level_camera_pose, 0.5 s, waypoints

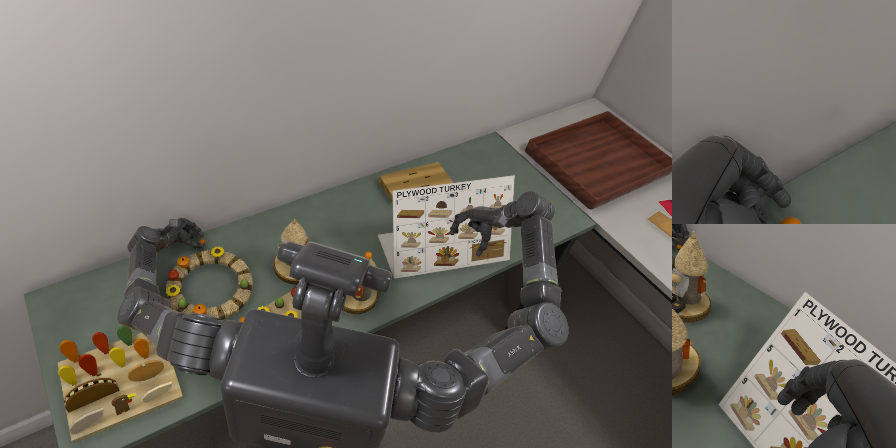R 441 1110 930, -20 97 -16, -60 1 80, 78, tips 15 0 125, 24 93 126, 6 93 125, -10 40 66, -21 39 59. L -333 1351 1087, 66 74 12, 18 0 -98, 19, tips 15 -23 124, 15 -70 126, 6 -44 74, -9 -40 66, -22 -39 60. Base. Camera 1374, 6 75 66, 100 -7 0
R610777483480597484440501580078t500500500i500500500m500500500r500500500l500500500 L417838522566574512518500402019t500500500i500500500m500500500r500500500l500500500 B500500500

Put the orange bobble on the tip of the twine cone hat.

R610777483480597484440501580077r500500499 L417840522566574512518500402019i499500500m500500499
